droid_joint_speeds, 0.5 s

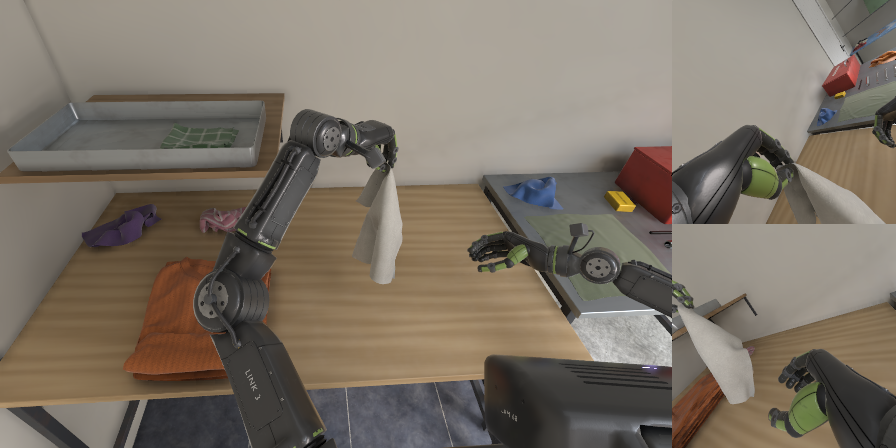R joints 108 67 -105 111 124 -22 46, 502 -137 196, -4 90 -43, 100 4 -2, 37, tips 15 21 124, 21 73 125, 4 73 125, -12 73 122, -27 76 109. L joints 108 30 -62 68 97 -67 -4, 596 84 388, 30 -32 -90, -61 66 -44, 0, tips 16 -44 122, 22 -58 126, 4 -55 125, -13 -50 122, -28 -52 109. Torso joints 274. Base. Camera -46 231 777, 76 -6 -65, -6 -100 1

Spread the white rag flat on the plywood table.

[-0.80, -0.29, 0.73, -0.49, 0.84, -0.34, -0.93, 0.60, 0.000, 0.000, 0.000, 0.000, 0.000, 0.000, 0.000, 0.002, 0.000, 0.000, 0.000, 0.000, 0.000, 0.002, 0.000, 0.04, -0.11, 0.20, -0.35, 0.34, -0.30, -0.51, 1.00, 0.000, 0.000, 0.000, 0.000, 0.000, 0.000, 0.000, 0.000, 0.000, 0.000, 0.000, 0.000, 0.000, 0.000, 0.000, -0.009, 0.000, 0.000, 0.000]
